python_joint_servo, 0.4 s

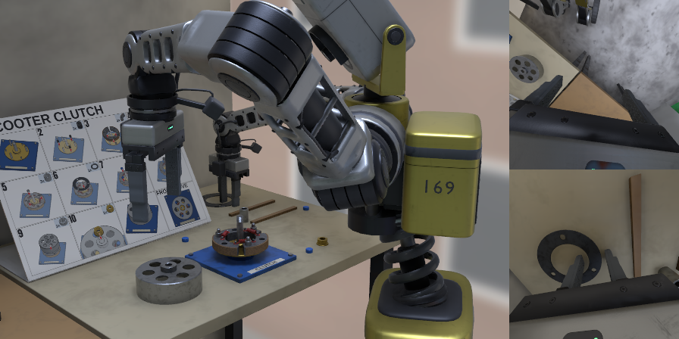R joints 79 55 -105 33 -73 72 98, 479 -580 12, 0 0 -100, -86 52 0, 39. L joints -13 129 34 123 -50 82 -133, 318 248 297, 0 0 -100, 0 100 0, 110. Torso joints 433. Base. Camera -77 1138 618, 26 -92 -28, -96 -27 -1
right.servo_j([1.377, 0.952, -1.832, 0.576, -1.272, 1.251, 1.705])
right.gripper.move(0.039)
left.servo_j([-0.233, 2.250, 0.595, 2.153, -0.869, 1.429, -2.325])
left.gripper.move(0.110)
torso.move(0.433)
base.move(0.000, 0.000, 0.000)

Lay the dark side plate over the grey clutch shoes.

right.servo_j([1.395, 0.972, -1.837, 0.614, -1.283, 1.255, 1.719])
right.gripper.move(0.000)
